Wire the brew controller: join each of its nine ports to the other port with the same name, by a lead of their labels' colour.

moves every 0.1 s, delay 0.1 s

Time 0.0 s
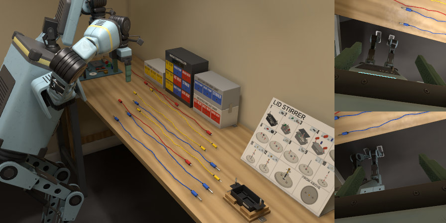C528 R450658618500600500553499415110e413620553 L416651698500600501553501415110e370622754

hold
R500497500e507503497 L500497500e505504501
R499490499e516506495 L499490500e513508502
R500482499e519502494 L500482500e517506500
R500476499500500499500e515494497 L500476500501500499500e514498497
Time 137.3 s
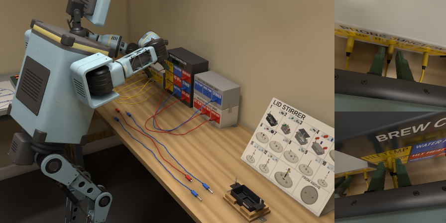C528 R498704760552579533552502415028e484645667 L471734801547585525550498413028e372665781

L500500500
R497495498 L497495498
R492487495 L493487496
R490481486499501500500 L489479492501499500500
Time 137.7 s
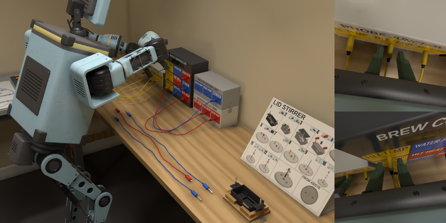C528 R497702759552579533552502415027e484645667 L471733800547585525550498413028e371665782

R492480475 L487477486501497500500
R501486463500503500500 L488480481500494499500
R511493454500505500500 L490486478500490499500
R517499449500507500500 L492490476500488500500
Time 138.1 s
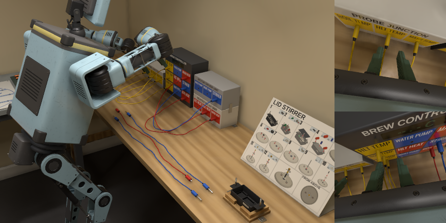C528 R495695747553579532550502413027e490638660 L465724794546584529556498417028e365660783

R519502447499509500500 L493492476501487500500
R520503447499510500500 L493493476501487500500
R520503448499510500500 L493494476501487499500
R521504448500510500500 L493494477501487499500
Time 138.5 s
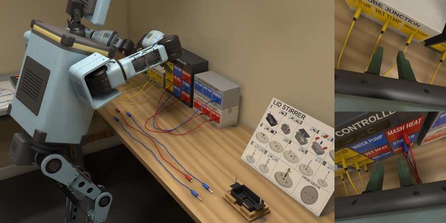C528 R503696725556579524538501408027e500635644 L462720783540583538571499429028e366659783

R521504447500511500500 L493495477500487500500
R520504448499511500500 L494496476500488500500
R520505449499510500500e509498462 L494496477501488500500
R520505449499510500500 L494496477501487500500
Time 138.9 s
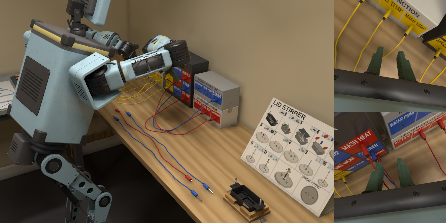C528 R512697702559579515523501403027e507634627 L459718773533582546583499444028e372659782

R521504449500510500500 L494495477501487500500
R521506449500510500500 L494496476501488500500
R521506448499510500500 L494497477501488500500
R521505449499510499500 L494497477500488500500
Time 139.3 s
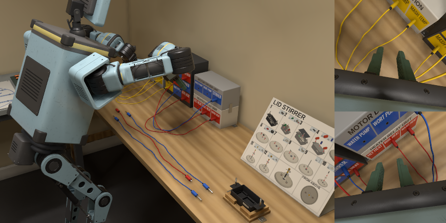C528 R520700679561579506509501400027e511635608 L457716763524581553592499460028e380660779

R520505450499510499500e497505457 L494497477500488500500
R520506449500510500500e494507455 L495497477501488500500e522497489
R521506449500510500500e492510454 L495497477501488501500e524489487
R521506449500510500500 L495496478501488500500e524485486
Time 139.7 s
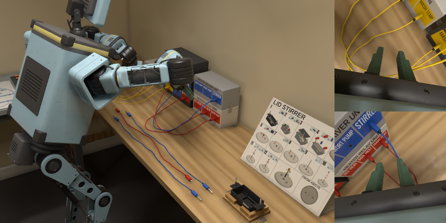C528 R529702657562579497494501400027e510639588 L454714753514581557597499478028e389660775

R521508450499510500500 L494499477501488500500e523487486
R521507450499510500500 L494498477501488501500e523488484
R521506450500510500500 L495497478501488501500e522488483
R521507450500510500500 L495499477500488500500e520488483
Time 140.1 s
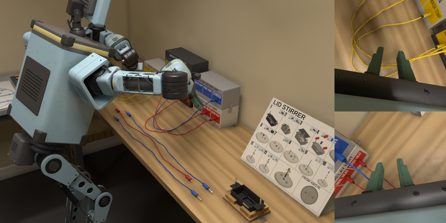C528 R538705635560579487479500402027e504645569 L451713743503580560600500496028e399654768

R521508450500510500500 L495500477500489500500e518488484
R521508451500510500500 L495499478501489501500e519487481
R520509451500509500500 L495500477501489501500e518489481
R520509452500508499500 L496501478500491500500e516488481
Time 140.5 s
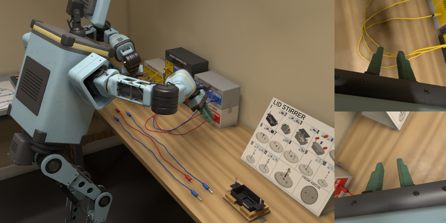C528 R547708613558579479465500406027e495651553 L449713734492579561599500513028e407649761

R520510453499506500500 L495503479500494500500e514488482
R517511460499504500500 L496503482500496500500e512487483
R514512468 L497506485e510490485
R509509480 L498506491500499500500e507493489
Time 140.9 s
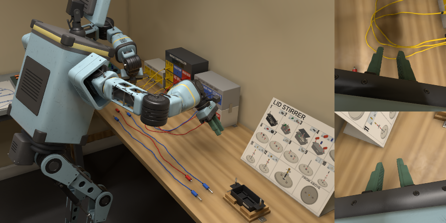C528 R555713594556579474458500409027e486657544 L447714725487579560598500521028e414644753

R503504492
hold
hold
hold
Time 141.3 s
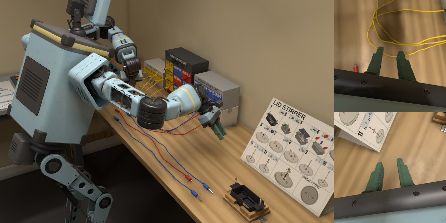C528 R556715590556579473458499409027e484659542 L447715724487579560598499522028e415642750

B495498495
B484492482
B470486466
B460482456
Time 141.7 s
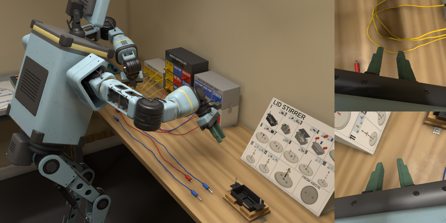C528 R553715581555578471455499411027e480659537 L448716718489579560598500519028e416642747

B459481456
B467485464
R502500504500500500500 B483492480
hold
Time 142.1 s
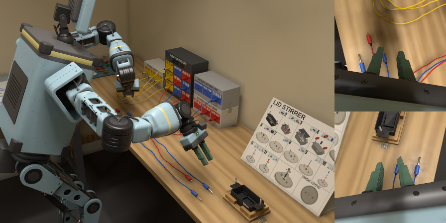C528 R535715543551579466444500417027e458659509 L448715691496578562600499507028e421642725

R503500505
hold
hold
hold
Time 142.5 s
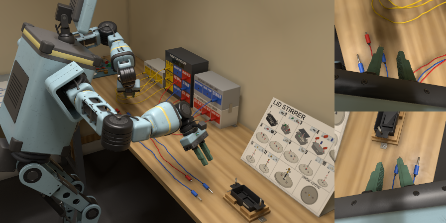C528 R536715545551579465444500417027e457659507 L449716693496579562600500507028e421642724

hold
hold
R501507500500505500500 L500507500500496500500e502500496
R500515499500510500500 L500514499500491500500e505498489
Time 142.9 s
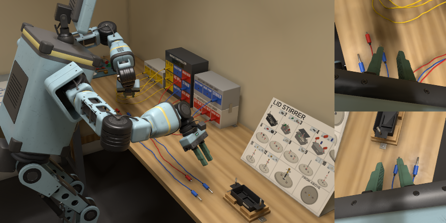C528 R536715544551579465443500418027e456659507 L448716693496579562600500507028e421642724

R500519500500513500500 L501518499500487500500
R501518500500515500500 L501518500500485500500
R501518500500516500500 L499518501499485501500
R501518501500516500500e519498518 L499518500499485500500
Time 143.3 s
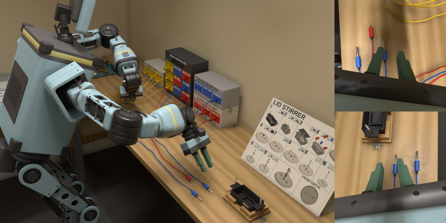C528 R536723544543578455428500431027e464656512 L448723692484579560596500527028e423644720

R500519501500516501500 L500518500500484500500
R499519500500515501500 L500518499500485500500
R500517500500511500500 L501517500500489500500
R500515500500507500500 L500515500500494500500
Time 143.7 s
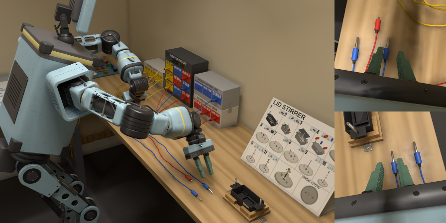C528 R536731544531578446414500449027e472656520 L448731692471579554588500548028e424652719

R500509500 L499509500500497500500
R500503500
hold
hold
R498508500501498500497 L498508500499501500497
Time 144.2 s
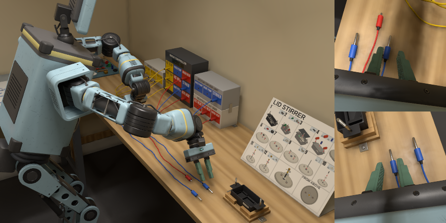C528 R536734544529579445412500453027e475656522 L448734692468579553586500551028e425655719

R497515500501497500500 L496515501
R497517499501497500500 L496517501500501500500
R499514500 L498514500
R500511500 L499511500500501500500
